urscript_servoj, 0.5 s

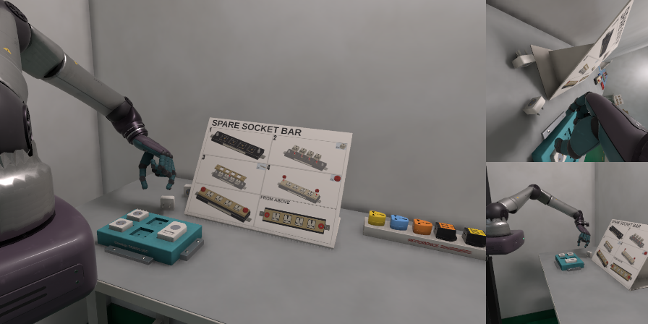R joints -67 70 -44 67 3 74 77, 499 277 95, -31 -29 -91, 68 -73 0, 31, tips 15 15 124, 15 79 125, 6 43 74, -10 40 66, -22 39 59. Torso joints 745. Base. Camera -18 -415 412, 76 59 -28, 62 -78 5
servoj([-1.1728, 1.2216, -0.7710, 1.1668, 0.0528, 1.2838, 1.3515])
rq_move(172)
set_thumb([0.015, 0.015, 0.124])
set_index([0.015, 0.079, 0.125])
set_middle([0.006, 0.043, 0.074])
set_ring([-0.010, 0.040, 0.066])
set_little([-0.022, 0.039, 0.059])
set_torso([0.745])
set_base([0.000, 0.000, 0.0000])

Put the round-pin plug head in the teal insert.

servoj([-1.1781, 1.2110, -0.7728, 1.1860, 0.0515, 1.2754, 1.3495])
set_thumb([0.014, 0.015, 0.124])
set_index([0.014, 0.079, 0.125])
set_middle([0.007, 0.043, 0.074])
set_ring([-0.010, 0.040, 0.065])
set_little([-0.021, 0.039, 0.059])
set_base([0.058, 0.051, 0.0001])
